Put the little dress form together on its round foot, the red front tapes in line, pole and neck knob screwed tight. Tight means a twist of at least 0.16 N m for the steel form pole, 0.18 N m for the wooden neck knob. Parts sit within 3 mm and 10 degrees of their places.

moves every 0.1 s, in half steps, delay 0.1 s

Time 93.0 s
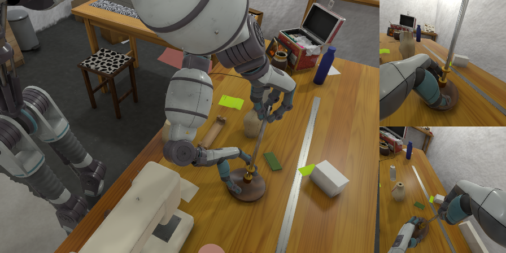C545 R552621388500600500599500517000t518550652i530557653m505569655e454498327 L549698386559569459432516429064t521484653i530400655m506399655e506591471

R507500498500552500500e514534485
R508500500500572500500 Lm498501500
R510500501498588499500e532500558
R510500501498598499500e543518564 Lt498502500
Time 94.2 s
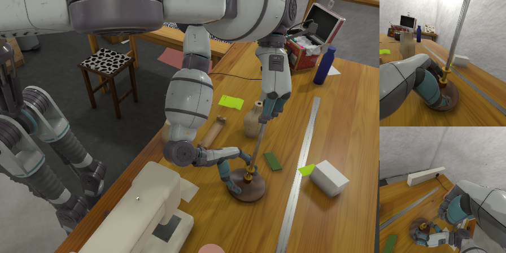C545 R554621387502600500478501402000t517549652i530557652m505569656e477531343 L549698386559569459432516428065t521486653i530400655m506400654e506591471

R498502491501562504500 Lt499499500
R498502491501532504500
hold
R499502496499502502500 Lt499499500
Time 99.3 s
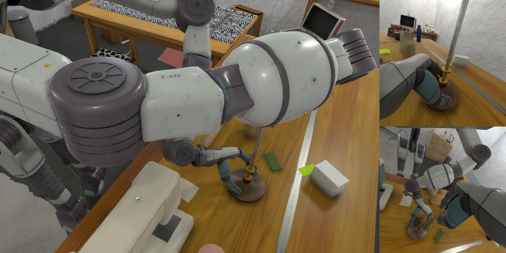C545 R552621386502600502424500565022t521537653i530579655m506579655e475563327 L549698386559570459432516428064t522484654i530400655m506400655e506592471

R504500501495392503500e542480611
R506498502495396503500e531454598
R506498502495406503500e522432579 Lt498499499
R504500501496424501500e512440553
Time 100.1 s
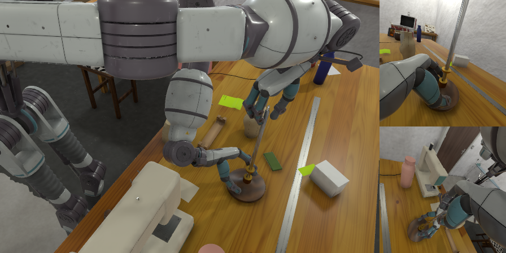C545 R553621386500600500404500472022t521537653i530579655m506579655e482550349 L549698386559569459432516428064t521484653i530400655m506400655e506592471

hold
hold
R504502499t500502500i500498500m500497500 Lt498500501
R506502500500502500500t500504500i500495500m500494500 L502514501
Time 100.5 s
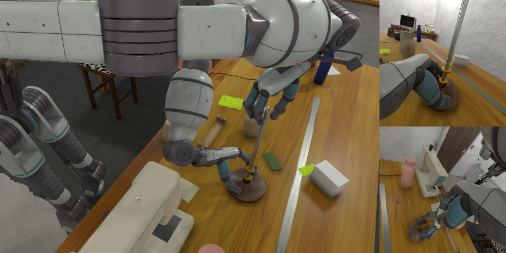C545 R553621386500600500404500472021t521537653i530579655m506579655e482550350 L549698386559570459432516428064t521484653i530400655m506399654e506592471

R506504500500504500500t500504500
R506504500500506500500t500504500i500495500m500494500 L502516501
R506504500500506500500t500504500i500495500m500494500
R506502500500510500500t500504500i500495500m500494500
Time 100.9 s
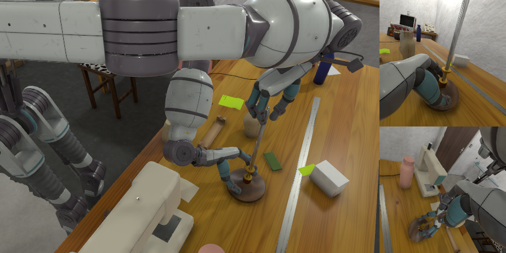C545 R554621386500600500403500475011t522541653i530573655m506572655e482550350 L549698386559569459432515429064t521484654i530400655m506399654e506592472

R504502499500528500500t500504500i500495500m500499499
R502502499500548500500t500504500i500495500e496508484 L502516501t498501500
R501502496501574498500t500504500i500495500
R501502496502596499500t500504500e483510435 Lm498502501
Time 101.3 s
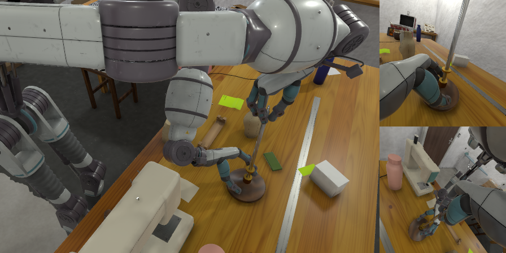C545 R554621386501600499400501509003t522546653i530567655m506571655e482552347 L549698386559569459432515429064t522484654i530400655m506400654e506592472

R499504496502608501500t500505498i500495498m500497499
R501502498504610501500t501515494i499490495m500493497e463500394 Lt498501499
R500502500504610499500t503524489i499484492m501489495
R502500501504610499500t504526489i499485493m501489495e440482378 Lm497501500
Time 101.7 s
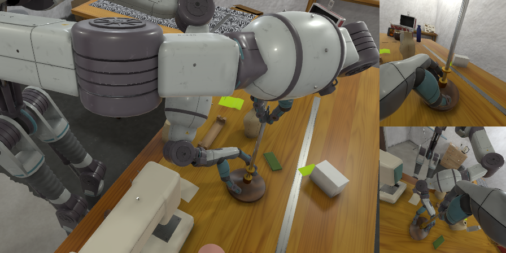C545 R553622386500600498435502576000t521551652i530560652m506570654e474552327 L549698386559569459432516429064t522484653i530400655m506400655e506592471

R501498502505610497500m501490496 Lt498501500
R501498504505608497500t504523490i499488495e429460396
R501498504505604497500t504524490 Lt497502500
R505496505505598497500i499487494e442432439 Lm498502501
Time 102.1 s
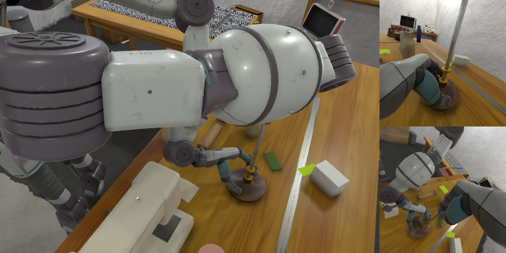C545 R552622386499600498498502600000t520551652i530559652m506571655e464547311 L549698386560569459432516429064t522483653i530400655m505399654e506592471

R504498507505590497500m501489495
R504498507503580497500e468398497
R504498507503574497500t505524490 Lt496503500m498503500
R507498506501558498500
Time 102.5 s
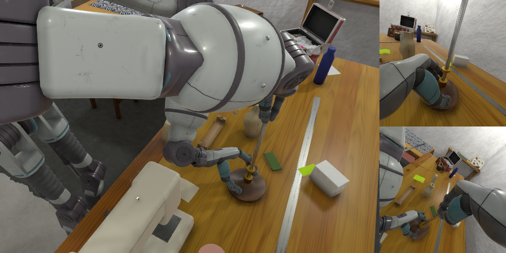C545 R552622387499600499563501578000t519551652i531558652m506570654e454524306 L549698386560569459432516428063t523483653i530400655m505399655e506592471

R505498505501540498500e499406558
R505498504501530498500 Lt495503500
R506498502500526500500
R506496502500526500500 Lt495504500m499503500
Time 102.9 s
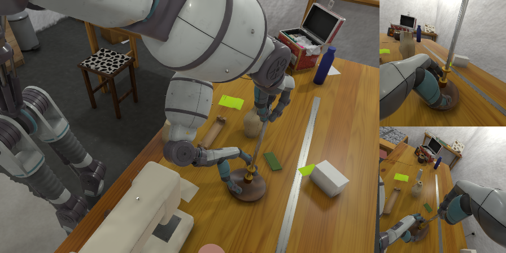C545 R552622387500600500579500561000t519551652i531557652m506570654e454510315 L549698386559569459432516428064t523484653i530400655m505399654e506592471

R506498502500526500500e502444561 Lt494504500
R507496504498526499500e500468537
R507498504498526499500e500486516
R508498502500530500500e501486519
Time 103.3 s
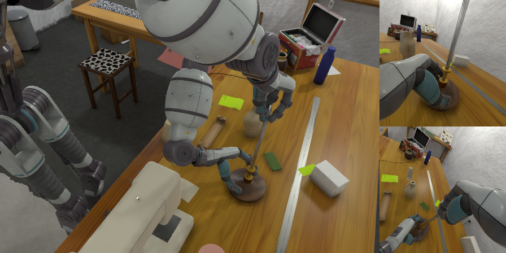C545 R552622388500600500591500542000t517551652i531557651m506570655e455499326 L549698386559569459432516428064t522484653i530400655m506400654e506591471

R506498500500534500500e502486521 Lt493503500
R508498502498536499500e505496514 Lt493504500m498503501
R509498505498536499500e504508495
R510498501499538498500e505520483
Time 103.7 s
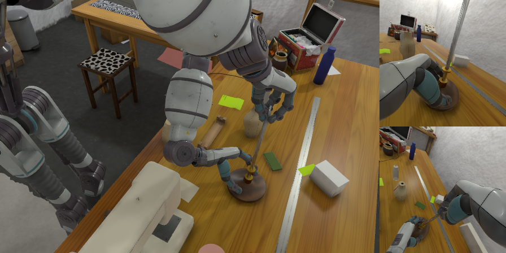C545 R552622388499600500598501518000t517551651i530556651m506571655e455498328 L549698386559569459432516428064t522484653i530400655m506400655e506591471

R508498500499540498500e509526484
R513496499500560500500e519516515 Lt493504500
R514498502500586500500e531504554
R512498503498600499500e540524550
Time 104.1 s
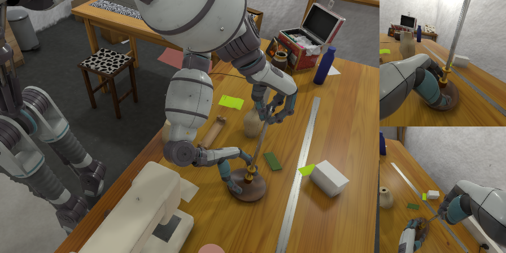C545 R553622388499600502597501474000t516551651i530556651m506570655e459502330 L549698386560569459432516428063t522484654i530400655m506399655e506592471

R512498503496600499500e549568520 Lt493505499m499503500
R511498497498602501500e556608501
R511500491498606501500e557608518 Lm498502499
R509500490498610501500e553570558
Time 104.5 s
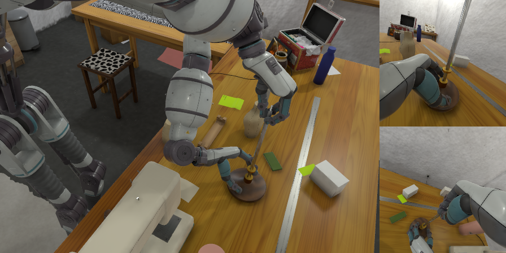C545 R554622388500600501554501416000t516551651i530556651m506570655e469519333 L549698386560569459432516428064t522484653i530400655m506400654e506591472

R505500495498610501500e547544579
R505500497497610503500
R506500493497608503500e535552568 L498518501t493504499
R505500491497596503500e525550552
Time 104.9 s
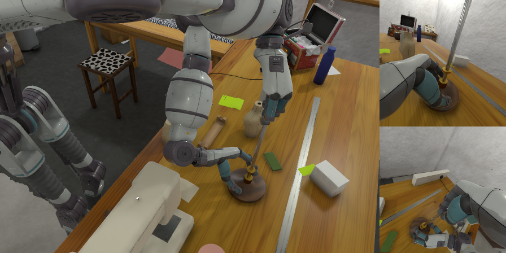C545 R555622388501600501478501402000t516551651i530556651m506570655e478529347 L549698386560569459432516428065t521486653i530400655m506400654e506592471

R501500490499574502500e519538536
R500500494499546502500 Lm498501501
R502498494499520502500 Lt493502499
hold
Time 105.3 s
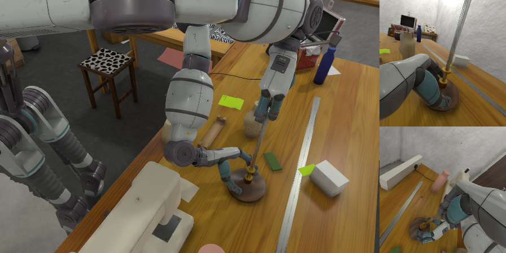C545 R555622387501600500445501417000t515551651i530556651m506571655e480534352 L549698386560569459432516428065t521486653i530400655m506400654e506592471

hold
Rm500488495 Lt494502500m498501501
Rt508520492i499494497m500491496 Lt494501500
Rt507505498i500506501m500499498
Rt506489502i501519504m500509500
Rt506484502i500524504m500510500
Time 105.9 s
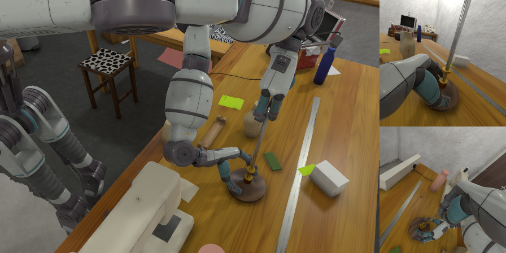C545 R555622387501600500444501417000t518549652i531562652m505572654e480535353 L549698386560569459432516428065t521485653i530400655m506400654e506592471

Rt504484501i499519502m500510500 Lt494501500m498501501
R501504498499500502500t501492500i499509500m500505500
Rt500498500i499502500m500501500
hold
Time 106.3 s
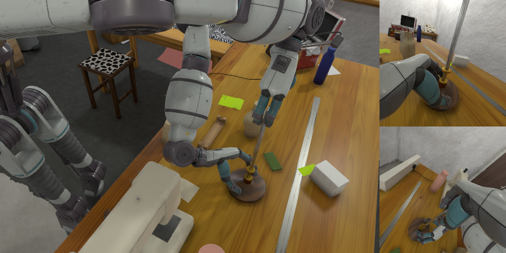C545 R554621386500600500444500417026t522535653i530580654m505581654e480535352 L549698386560569459432516428064t521484653i530400655m506399655e506592471

hold
hold
hold
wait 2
R504502501500478500500
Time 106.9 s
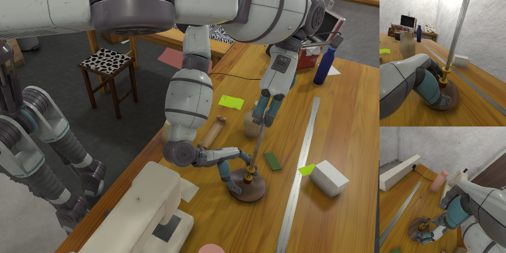C545 R554622386500600500444500417025t522535653i530580654m506581654e480535353 L549698386560569459432516428064t521484653i530400655m506399655e506592471

R504502501500452500500
R501500502500424500500e480458466
R501500502500404500500 Lt495502499
R501498502500392500500e468470421
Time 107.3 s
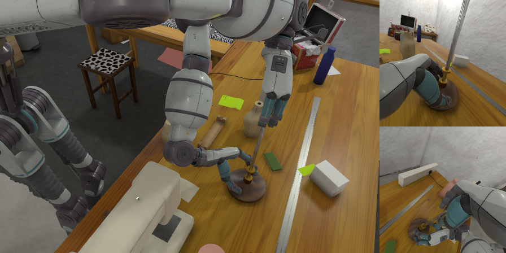C545 R555622387500600500482500402025t522535653i529580654m505581654e478531349 L549698386560569459432516428064t521485653i530400655m506399655e506592471

R501500502502390501500 Lm498501500
R499502502502390499500
R499498502502390499500e448476403 Lt495501500
R499500504502390499500
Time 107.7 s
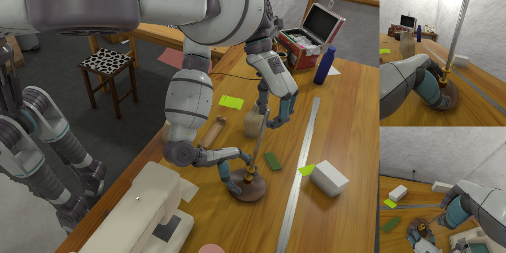C545 R554622387499600499557500418024t522535653i529580654m505581654e471525332 L549698386560569459432516428065t521485653i530400655m506399654e506592471

R498500501502392499500e443500399
R499504498502396499500
R499500496504402499500e448512417
R499502496504414499500 Lm498502501
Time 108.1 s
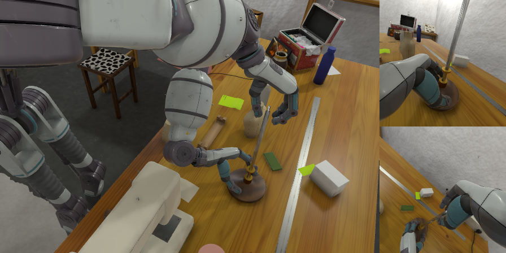C545 R553622388499600498599500490024t522535653i529580654m505581654e458525310 L549698386559569459432516428064t521484653i530400655m506399654e506592471

R501500498504428499500
R501504498504436501500
R503502497504440501500 Lt496501500m498503500
R503502497504442501500
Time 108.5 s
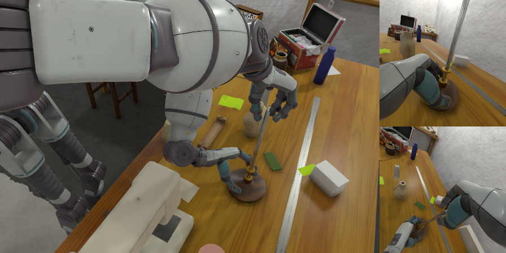C545 R553621388500600499592500538024t522535653i529580654m505581654e453529301 L549698386560569459432516428064t521485653i530400655m506399655e506592471

R505502497502444501500
R505504497502446501500
R503504497501446502500
R501504496501442502500
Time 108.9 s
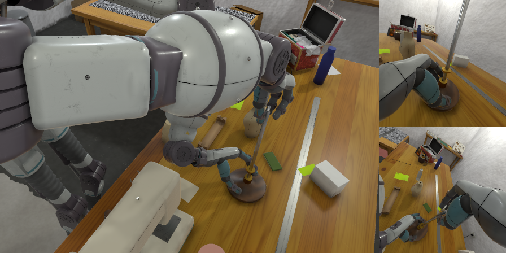C545 R553621388501600499570500572024t522535653i529580654m505581654e452540297 L549698386559569459432516428064t521485653i530400655m506399655e506592471

R503504497501438502500
R503506497503436503500
R503504497501428502500e531564529
R503504497501418502500 Lt497501500
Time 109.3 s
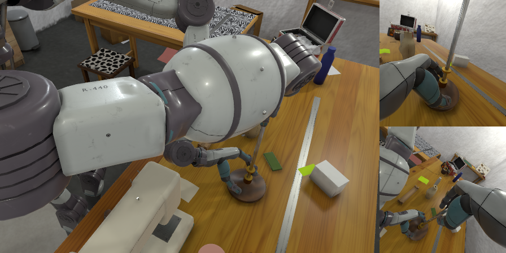C545 R552622387501600500529500596024t522536653i529580654m505581654e456555299 L549698386559569459432516428064t521485653i530400655m506399655e506592471

R504502499499408504500e558540570
R505508497499400504500
R506504500499394504500e573516611
R504502499497390503500
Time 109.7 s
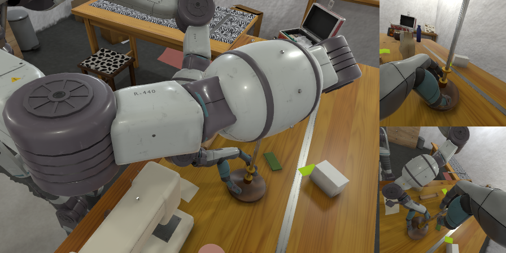C545 R553622386502600501468500595024t522536653i529580654m505581654e465562309 L549698386559569459432516429064t522484653i530400655m506399655e506592471

R506498502497390503500e565492632
R504504501495390505500 Lm498503500
R506502502495392503500e545484616 Lt497501499
R506500502495398503500e532464596
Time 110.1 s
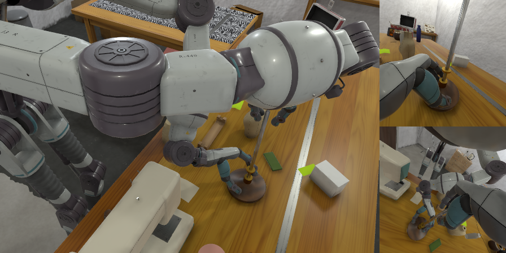C545 R553622386501600502406500535024t522536653i529580654m505581654e479561339 L549698386559569459432516429065t521485653i530400655m506400654e506592471

R506500502496404501500e521438581
R506498502494420500500e513436559 Lt497500500
R504496499496440501500e506454537
R502502499496466501500
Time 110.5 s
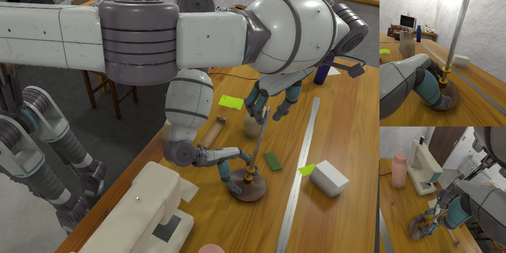C545 R554622386500600501403500478024t522536653i529580654m505581654e482551350 L549698386560569459432516428065t522485653i530400655m506400654e506592471

Lt497500500
R504502499498498499500
Lt497499500
Rt500501500i500499500m500499500
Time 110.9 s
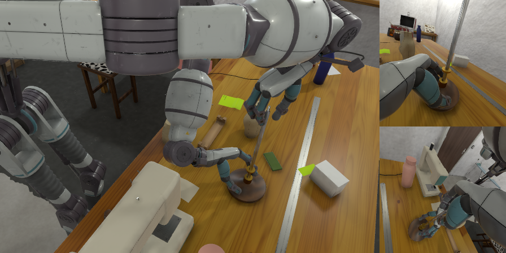C545 R554622386500600500404500472024t522536653i529580654m505581654e482550351 L549698386559569459432516429065t522485653i530400655m506399654e506592471

Rt500505500i500495500m500495500
R502502499500502500500
R502502499500504500500i500495500m500495500
R502502499500506500500t500503500i500495500m500495500
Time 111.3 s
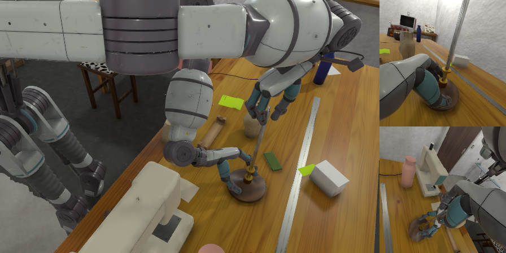C545 R554621386500600500404500473015t522540653i529575655m505575654e482550351 L549698386559569459432516429065t522485653i530400655m506399654e506592471

R504502501500508500500t500503500i500495500m500495500
R504502499499512502500t500503500i500495500m500495500 Lt496499500
R502504499499526502500t500504500i500495500m500495500
R501504498500546500500i500495500m501500500e496510484
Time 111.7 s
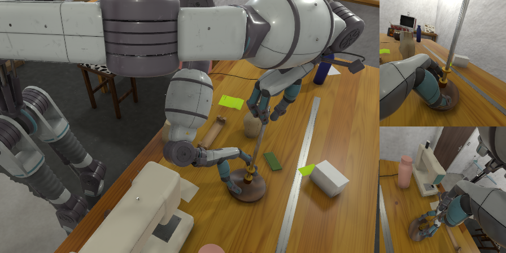C545 R554621386500600500402500480007t522543653i529570655m505571655e482551351 L549698386559569459432516429064t522485653i530400655m506399654e506592471

R501504498501574498500t499504501i500495500
R501504496502596499500t499504500e483510435
R499506496504608501500t500505500
R501502498502610501500t501506498i500495498m500497499e461498392
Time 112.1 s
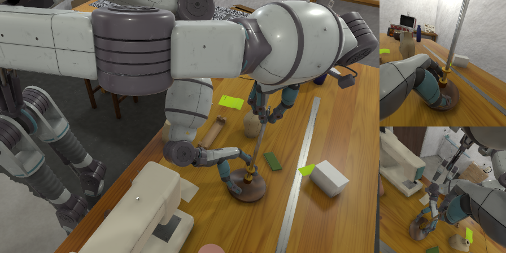C545 R553622386501600499411501545001t521547654i530566655m506572655e479553339 L549698386559569459432516429064t522484653i530400655m506399654e506592471

R500502500502610499500t502516494i500488495m500492497e452488381
R501500502504610499500t503525490i499483493m500488495e440480378
R501500502505610497500t503527488i499483492m500488494
R501500504505608497500i499482492e430464394 Lm498504500
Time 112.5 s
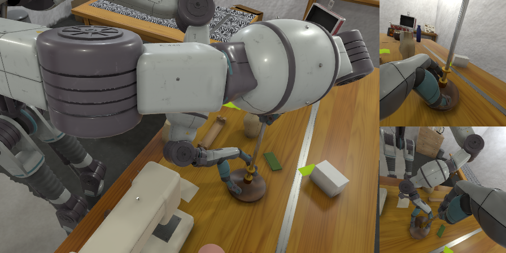C545 R553622386500600497470503595000t520551652i531559653m505569654e468549316 L549698386559569459432516429064t522484653i530400655m506399654e506592471

R502498507505606497500t504526489m501491496 Lt497500500
R502496509505602497500m501495498e440428438 Lm498505500
R504496507505590495500e451412466 Lt496501500
R505496505505580495500t509522492i502488495m503493498 Lm498506500
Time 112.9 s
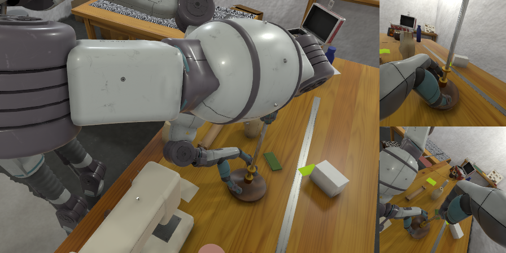C545 R552622387499600498541502591000t514552651i527557652m504570654e457535304 L549698386559569459432516428064t523483653i530400655m506398655e506592471

R505496505503574497500t510525490i502487494m503490496e480378534 Lt495502500
R505498505502556499500i500488494
R505496505502538501500
R505496504502530501500e502424561
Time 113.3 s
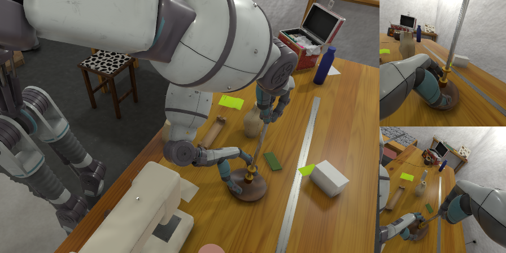C545 R553622387500600499573500569000t514553651i530554651m506571655e454517310 L549698386559569459432516428064t523484654i530400655m506399655e506592471

R506498502500528500500 Lt494502499m498506499
R505498504500526500500t509523490e504434569
R505498505500526500500e502460546
R507498504500526500500e501480525 Lt493502500
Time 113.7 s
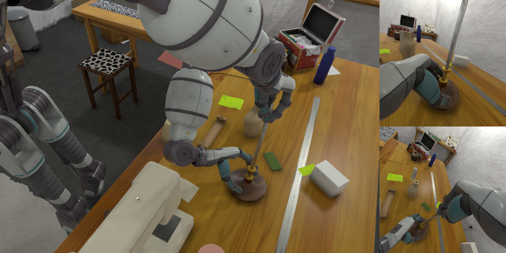C545 R552622387500600500586500550000t515556651i531553651m506565652e455500325 L549698386559569459432516428064t523484653i530400655m505399655e506592471

R508498502500526500500m500495498e500488515 Lt493502500
R508500502500530500500i497491496e500488515 Lm499507499
R507498504500534500500e502486521
R509500505500536500500e504498509
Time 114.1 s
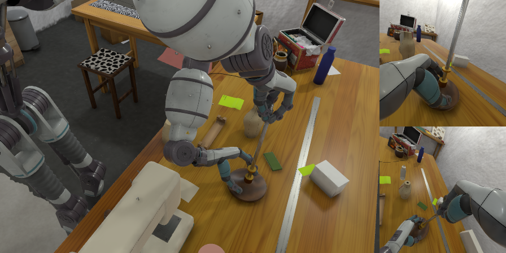C545 R552622387500600500595500530000t517556651i533552651m506566653e455497328 L549698386559569459432516428064t523484653i530400655m506399655e506592472

R511500505498538499500m501493497e506514493 Lt492503500
R510500503498538499500e507526481
R510502501500542500500e511528484
R512502501500564500500e519512520
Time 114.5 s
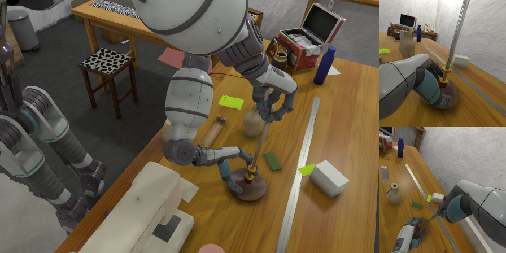C545 R553622388500600500600500507000t517556651i533552651m506566653e455500326 L549698386559569458432515428064t523484653i530400655m506399655e506591472

R512502501498588499500
R514502504496598499500e543532547 Lt491504499
R514504502496600501500e553578519 Lm499508499
R511504497498604501500e560616502
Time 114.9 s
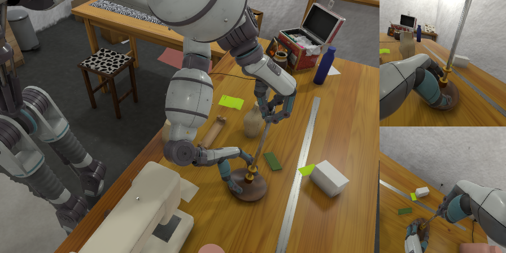C545 R554621389501600501580500441000t517557650i533552651m506565653e464508332 L549697386560569458432515428064t523485653i530400655m506400655e506592472

R511506491499608502500e560608525 Lm498507499
R509506490499610504500e553570562
R508504494497608503500e546546581 Lt491502499
R505506497496608505500m500492496e542548580
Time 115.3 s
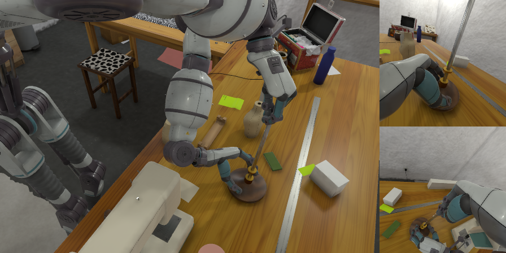C545 R555621388502600502516502401000t518557650i533552651m506566654e474524341 L549697386560569459433516428065t522486653i530400655m506400654e506592471

R504506493496608505500
R503506488497594503500 Lm497505500
R503506488499572504500e520542534 Lt492499500
R501504490499544504500 Lt493498500m497503501
